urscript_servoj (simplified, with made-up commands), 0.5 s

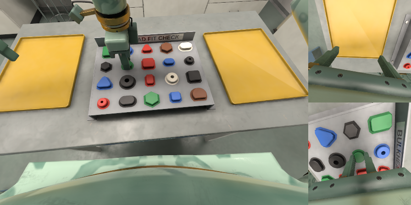R joints 120 0 -99 88 -105 98 -37, 467 74 61, 0 1 -100, 100 6 0, 26. L joints 136 77 -100 115 155 -133 81, 430 384 145, -1 0 -100, -14 -99 0, 110. Torso joints 198. Base. Head -2 66. Camera 191 -2 357, 41 -2 -91, -4 -100 0
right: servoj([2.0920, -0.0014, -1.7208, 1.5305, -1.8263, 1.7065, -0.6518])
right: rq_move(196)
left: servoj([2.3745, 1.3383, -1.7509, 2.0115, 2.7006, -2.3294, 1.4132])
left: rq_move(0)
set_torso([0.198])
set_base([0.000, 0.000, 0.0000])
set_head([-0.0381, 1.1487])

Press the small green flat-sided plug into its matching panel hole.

right: servoj([2.0943, -0.0015, -1.7180, 1.5229, -1.8156, 1.7154, -0.6642])
right: rq_move(161)
left: servoj([2.3728, 1.3379, -1.7509, 2.0102, 2.6987, -2.3278, 1.4109])
set_base([0.000, 0.000, -0.0001])
